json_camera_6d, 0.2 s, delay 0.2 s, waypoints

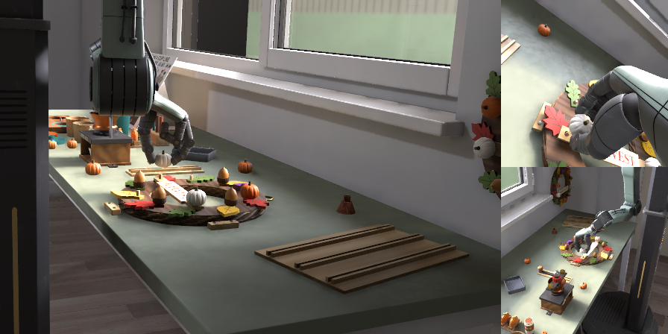R -195 -24 1522, -5 98 20, 96 -1 28, 30, tips 19 29 149, 31 77 151, 7 78 150, -13 51 68. Base. Camera 380, 5 -98 -20
{"arm": {"position": [-0.195, -0.024, 1.522], "rotation": [-0.277, -0.207, 0.938, 0.959, -0.008, 0.282], "gripper": 0.030, "thumb": [0.019, 0.029, 0.149], "index": [0.031, 0.077, 0.151], "middle": [0.007, 0.078, 0.150], "ring": [-0.013, 0.051, 0.068]}, "base": [0.000, 0.000, 0.000]}

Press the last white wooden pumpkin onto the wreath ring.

{"arm": {"position": [-0.201, -0.016, 1.524], "rotation": [-0.276, -0.207, 0.939, 0.960, -0.002, 0.281], "gripper": 0.016, "thumb": [0.020, 0.048, 0.144], "index": [0.029, 0.067, 0.147], "middle": [0.008, 0.069, 0.147], "ring": [-0.013, 0.051, 0.068]}, "base": [0.000, 0.000, 0.000]}
